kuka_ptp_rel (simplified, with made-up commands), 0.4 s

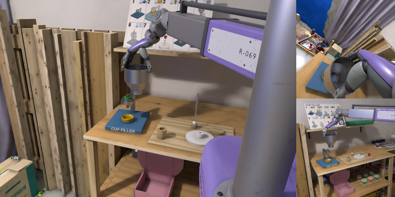R joints -31 96 204 28 -71 -51, 641 467 1079, 0 0 -100, 20 98 0, 93, tips 15 -11 121, 21 107 117, 4 107 122, -13 105 119, -28 99 100. Torso joints 711. Camera -269 268 1300, 92 15 -36, 17 -99 3

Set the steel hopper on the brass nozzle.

PTP_REL {A1 -1.61, A2 -0.22, A3 37.2, A4 2.79, A5 -4.07, A6 -7.44}
GRIP(87.7)
SET_thumb({thumb_x 0.4, thumb_y -1.1, thumb_z 0.0})
SET_ring({ring_x 0.9, ring_y -0.7, ring_z 0.9})
